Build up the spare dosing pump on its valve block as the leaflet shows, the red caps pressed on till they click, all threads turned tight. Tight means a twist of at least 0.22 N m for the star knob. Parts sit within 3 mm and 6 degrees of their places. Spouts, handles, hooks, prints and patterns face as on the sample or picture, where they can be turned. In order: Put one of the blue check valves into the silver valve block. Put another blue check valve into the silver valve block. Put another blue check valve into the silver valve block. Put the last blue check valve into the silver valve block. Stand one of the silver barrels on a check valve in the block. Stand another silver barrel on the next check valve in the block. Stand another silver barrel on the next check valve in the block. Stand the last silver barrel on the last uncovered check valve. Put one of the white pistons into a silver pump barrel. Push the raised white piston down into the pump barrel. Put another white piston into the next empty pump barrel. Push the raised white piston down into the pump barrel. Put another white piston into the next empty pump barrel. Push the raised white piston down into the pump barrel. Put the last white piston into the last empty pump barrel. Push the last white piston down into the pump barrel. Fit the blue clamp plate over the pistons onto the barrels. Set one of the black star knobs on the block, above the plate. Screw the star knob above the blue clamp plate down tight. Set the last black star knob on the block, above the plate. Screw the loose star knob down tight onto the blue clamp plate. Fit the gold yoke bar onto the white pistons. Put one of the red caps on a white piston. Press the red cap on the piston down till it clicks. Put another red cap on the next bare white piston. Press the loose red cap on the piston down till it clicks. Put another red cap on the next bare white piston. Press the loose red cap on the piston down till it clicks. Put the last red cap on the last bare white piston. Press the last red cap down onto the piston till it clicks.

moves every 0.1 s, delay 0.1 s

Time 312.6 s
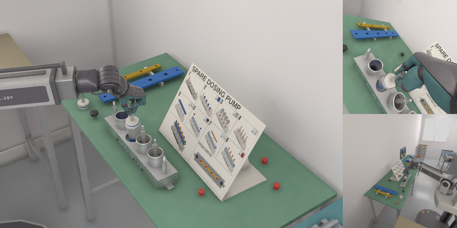C539 R466761582498600499556502583002t512538622i521559622m504551620r492531578l482532570e429711556

R500499500
hold
hold
hold
R502501499500500502500
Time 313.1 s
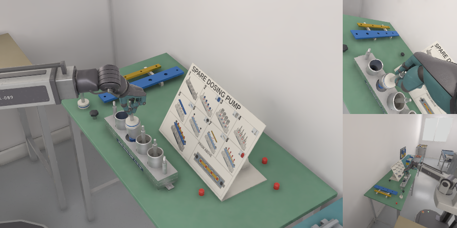C539 R465761582498600499556502583002t512538622i521560622m504551620r492531578l482532570e429711556

R502503499499500503500
R502504499
R501505500
R501508500
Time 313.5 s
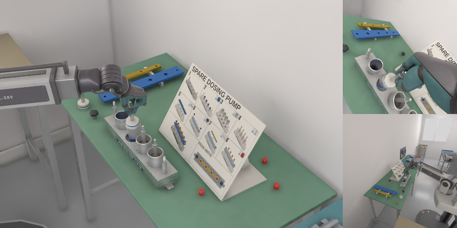C539 R466761582496600498555504583002t512538622i521559622m504551620r492531578l482532570e431711556

R501510500
R501512500
R501514500t500503500
R500512499t502504500m500500501
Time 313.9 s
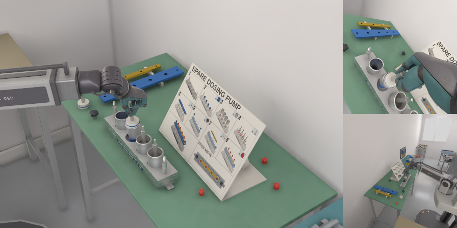C539 R466763582496600498555504583000t511539621i522560622m504548619r492531578l482532570e431712556

R500510499t504506501i499494499m500501501
Rt506510499m500502501
Rt507514496i500496499
Rt508515495
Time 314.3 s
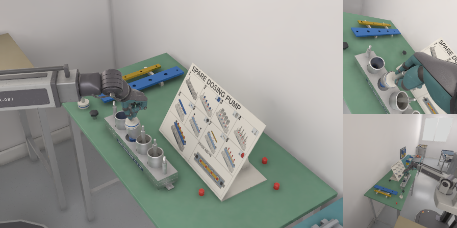C539 R466765582496600498555504583002t511538624i521560622m504549620r492531578l482532570e431714556

hold
hold
R501501500t504501498
R501499500t505500498
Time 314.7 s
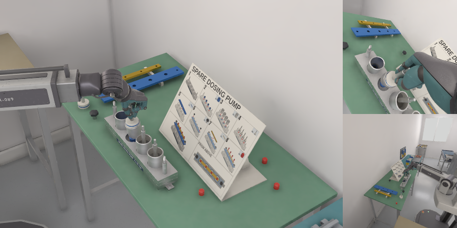C539 R466765582496600498555504583002t512539623i522561623m504550620r492531578l482532570e431714556

R500498500t505498498
R500497500t506503497
Rt505510495
Rt504516494
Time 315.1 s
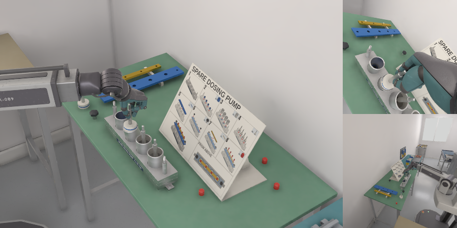C539 R466765582496600498555504583005t517534622i522558622m504550620r492531578l482532570e431714556

hold
hold
hold
R502499500502500500500t502512496
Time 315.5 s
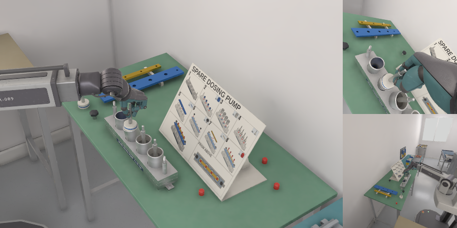C539 R466764582496600498555504583004t518537621i522560622m504550620r492531578l482532570e431714556

R502499499503500499500
R502500499503500498500i499493498
R502500499503500498500
R502500499503500498500
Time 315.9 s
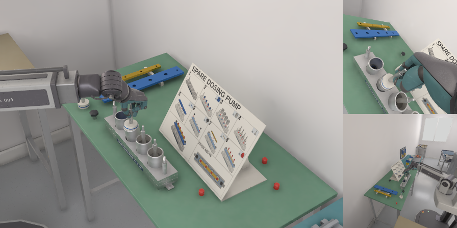C539 R466764581498600502555499583003t518537622i522562623m504550620r492531578l482532570e430715554

R502500499503500498500
R502500500
hold
R501503501
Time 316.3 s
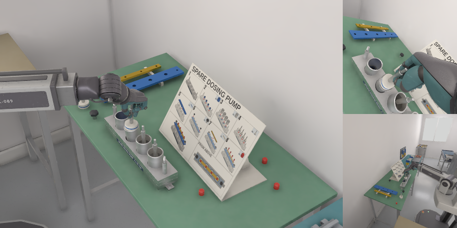C539 R467764581500600505555496583003t518538622i522562623m504550620r492531578l482532570e430715553

R501506500
R502507500
R502508500
hold
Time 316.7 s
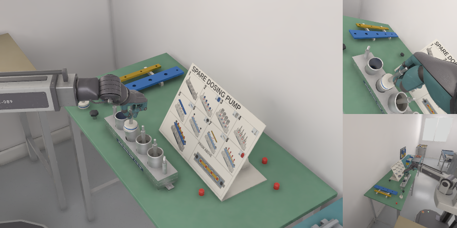C539 R466766581500600505555496583003t519538621i522562623m504550620r492531578l482532570e430717553

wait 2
R502503501t500505498i500496499
R502501501t500501500i500501500
R502500501t500499500m500501500
hold
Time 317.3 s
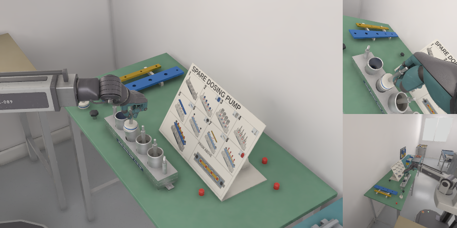C539 R467766581499600505555496583004t519537621i522563623m504550620r492531578l482532570e430717553

R501496501t500499500i500501500m500502500
R501490501499500500500m500502500
R501482501t500496499i500505500m499506500
R500476500498500500500t498490500i501509500m500515502
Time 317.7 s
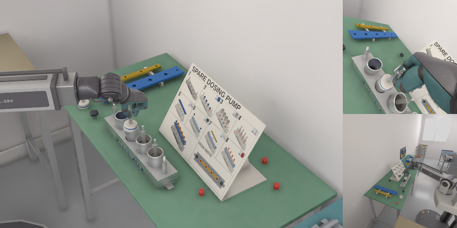C539 R467763581500600505555496583008t519535622i522564623m504551620r492531578l482532570e430715553

R499472498t497487500i501512500m501518502
R498472496498500500500t497487500i501512500m502518502
R496481491498500500500t498492500i501507500
R494493487498500500500m501506501
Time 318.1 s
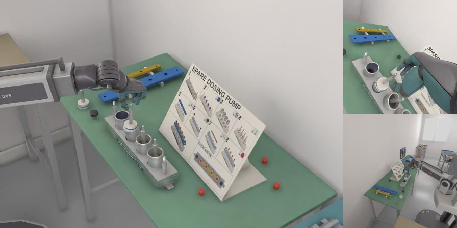C539 R466751580500600501555499583038t516522621i523577623m505572622r492531578l482532570e429703553

R494499488i501499500
R496500491i500498500
Ri500497500
Ri500498500
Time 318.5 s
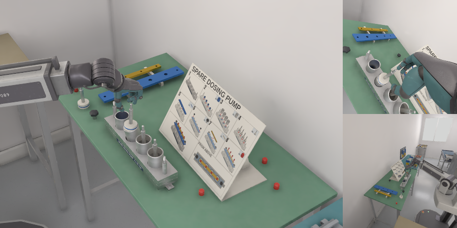C539 R463750575500600500555500583043t515519621i524577623m506576623r492531578l482532570e426703550

hold
hold
R503501505499500502500
R505501510497500503500
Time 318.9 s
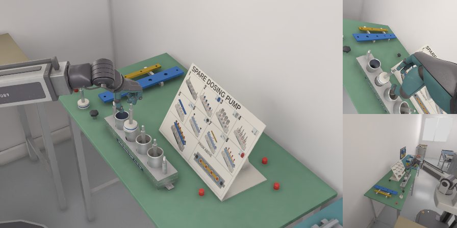C539 R464750576499600500555501583042t515519621i524576623m506576623r492531578l482532570e427703550

R507501517496500505500
R507502521496500506500
R506509515497500504500
R502516507
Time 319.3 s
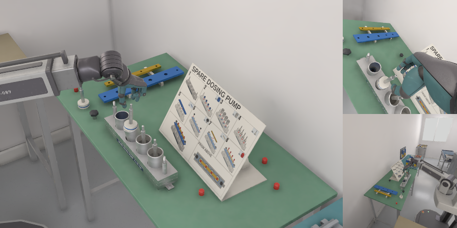C539 R466752583492600494555509583042t515519621i524576623m506576623r492531578l482532570e433702558

R500515501
R500511500
hold
hold
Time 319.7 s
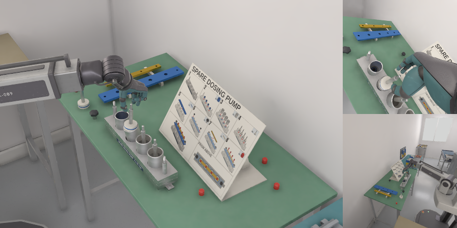C539 R466756583492599494555509583042t515519621i524576623m506576623r492531578l482532570e433706559

hold
R500504500t500503500i500498500m500497500
R500507500t500504500i500496500m500495500
R500509499
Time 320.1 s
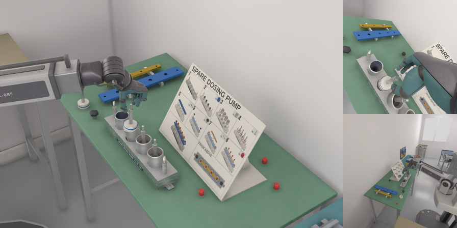C539 R465758583492600494555509583038t516521622i524574623m506573623r492531578l482532570e433707559

R500509499t499503500i500496500m500495500
R501508500t499503500i500497500m500496500
R501506500t500503500i500497500
Rt500503500i500497500
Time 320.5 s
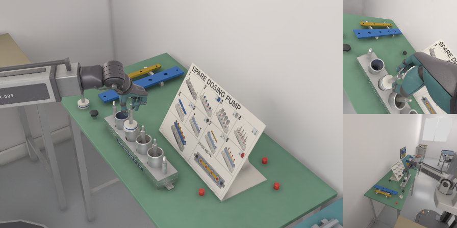C539 R465761583492600494555509583029t515524622i524570623m506568623r492531578l482532570e432710558

Rt500504500i500497500
Rt500504499i500499500m500497499r500500499l501500500
Rt500500501m501500500
Rt501506501i498496500m498496501
Rt501508501i498496500m498496501
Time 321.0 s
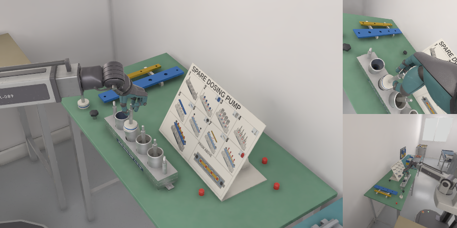C539 R465761583492600494555509583025t515528622i524568623m506566623r492531578l482532570e432710558

Rt501510500
Rt501508500i499496500m499495500
Ri500495499m500494499
Rt500508499i500494499m500494499
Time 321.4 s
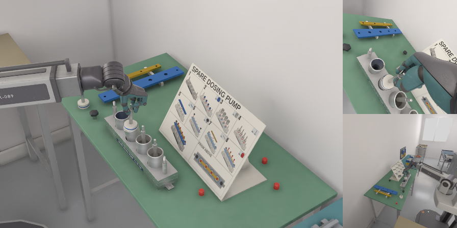C539 R465761582492600494555509583010t516536623i521563623m504561623r492531578l482532570e432710558

Rt501511496i500492498m500493498
Rt500512496m500493497
Rt499511496i499492498m501492496
Rt499511496m501492496
Rt499511496m501492496
Rt498511496m501492496
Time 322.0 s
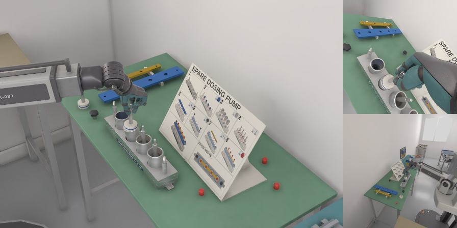C539 R465761582492600494555509583005t516537623i522559622m504555622r492531578l482532570e432710558

Rt498512496m501492496
hold
R501499500
R501498500
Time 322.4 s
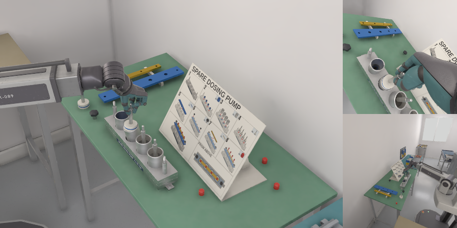C539 R465761583492600494555509583005t516537623i522559622m505555622r492531578l482532570e432710558

R500497500
R500496500
hold
hold
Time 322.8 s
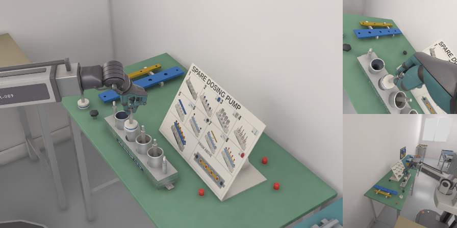C539 R465761582492599494555509583005t515537623i522559622m505555622r492531578l482532570e432709558

R501498501
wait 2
R502499500499500501500
R503499501499500502500
R503498501498500504500
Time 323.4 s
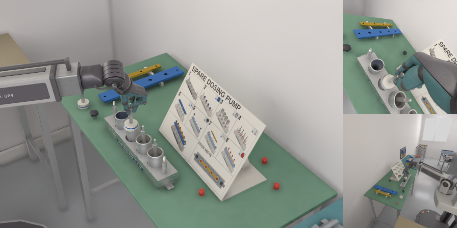C539 R465760583491599493555511583005t515537623i522559622m505555622r492531578l482532570e434709559

R503498501498500505500
R504498502498500505500
R504499502498500504500
R504497501498500504500
